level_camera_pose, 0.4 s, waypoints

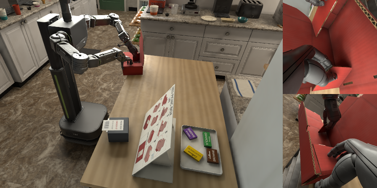R -103 794 1325, 6 99 12, 56 -13 82, 63, tips 13 1 105, 18 72 105, 4 82 105, -11 78 102, -24 80 90. L -36 825 1535, 37 91 19, -47 1 88, 0, tips 13 -32 104, 19 -42 104, 7 -41 104, -9 -36 47, -18 -35 42. Base. Camera 1757, 2 63 77, 100 -3 0
R474699581506599512556487582063t500500500i500500500m500500500r500500500l500500500 L491706634537591519453501588000t500500500i500500500m500500500r500500500l500500500 B500500500

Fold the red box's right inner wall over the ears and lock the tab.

R479699580504599514526485595030t500518500i500486500m499481500r500481500l501483502 L491708634537591519453500588000t506479491i498508496m497509495r500501500
